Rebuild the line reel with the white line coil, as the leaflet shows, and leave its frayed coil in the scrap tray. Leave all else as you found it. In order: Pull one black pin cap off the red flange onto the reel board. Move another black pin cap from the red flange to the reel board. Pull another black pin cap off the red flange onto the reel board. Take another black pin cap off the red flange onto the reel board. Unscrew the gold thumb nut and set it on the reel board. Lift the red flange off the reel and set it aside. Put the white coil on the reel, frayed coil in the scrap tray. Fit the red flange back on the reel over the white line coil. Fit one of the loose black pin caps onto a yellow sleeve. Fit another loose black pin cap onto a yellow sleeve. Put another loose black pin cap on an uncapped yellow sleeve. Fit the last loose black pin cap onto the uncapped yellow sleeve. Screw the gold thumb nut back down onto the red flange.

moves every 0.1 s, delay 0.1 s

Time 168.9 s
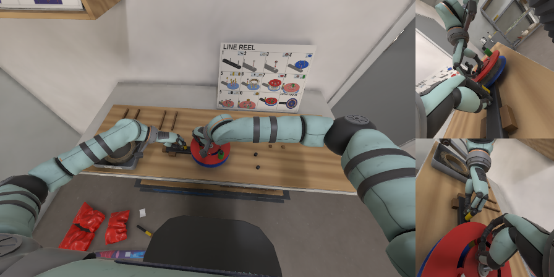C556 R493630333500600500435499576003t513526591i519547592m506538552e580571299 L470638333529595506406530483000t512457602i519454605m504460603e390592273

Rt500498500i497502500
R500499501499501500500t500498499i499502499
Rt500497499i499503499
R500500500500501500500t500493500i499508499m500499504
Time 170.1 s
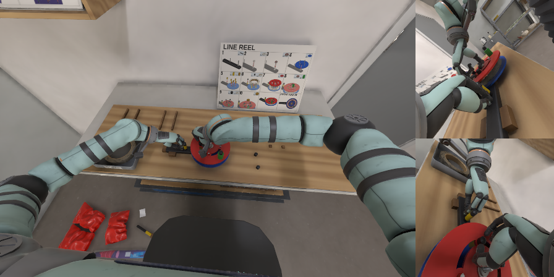C556 R493630332500600500436500576011t514522590i515555592m506537562e579571300 L470638333529595506406530483000t512457602i519454605m504460603e390592274

Ri500495500
Rt500498500i500495500
R500500500i500495500
Ri501495500
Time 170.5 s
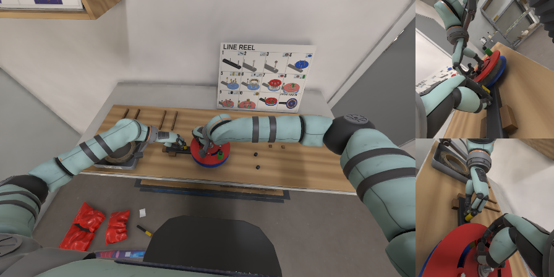C556 R493630332500600500435500576006t515524591i515549592m506536562e579571300 L470638333529595506406530483000t512457602i519454605m504460603e390592274

R500500501t500503498i500497498
Rt501511496i502492495m500500498
R499502501500500498500t502517492i503487490m500500497
R498504501499500497500t502517492i503486490
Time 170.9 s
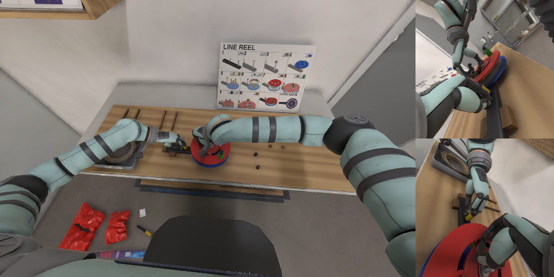C556 R493630332500600500436500576004t515525590i516547591m506537561e579571300 L470638333529595506406530483000t512457602i519454605m504460603e390592274

R499505501499500497500t502518491i503484489m500500497
R499507501499500497500m500500497
R499508501
R499509501500500498500m500500497
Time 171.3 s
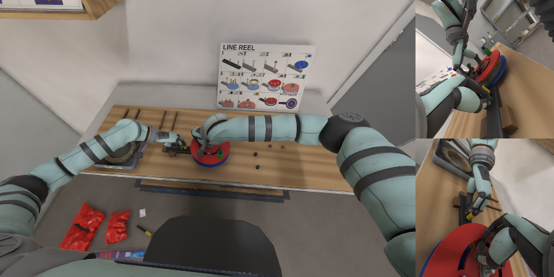C556 R492631333505600499435503576004t515526590i516547591m506537557e577570301 L470638333529595506406530483000t512457602i518454605m504460603e390592274

R499510501
hold
R500504501499500501500m500500498
R500500501500500503500
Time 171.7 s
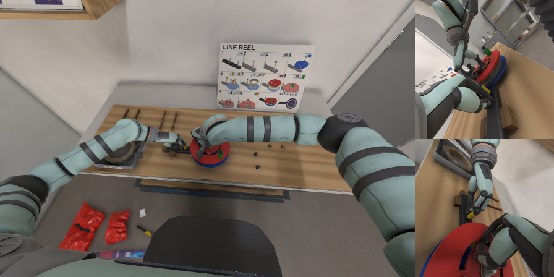C556 R492632333505600500435504576003t515526590i516546590m506537555e576570301 L470638333529595506406530483000t512457602i518454605m504460603e390592274

R502496500500500505500
R503493499500500506500m500501499
R502494500
R500497500500500501500
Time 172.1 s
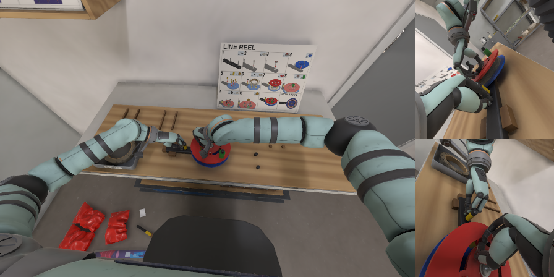C556 R493630332498600500435498576003t515526591i516547591m506537553e580571299 L470638332529595506406530483000t512457602i519454605m504460603e390592273

hold
hold
R500498501
hold
hold
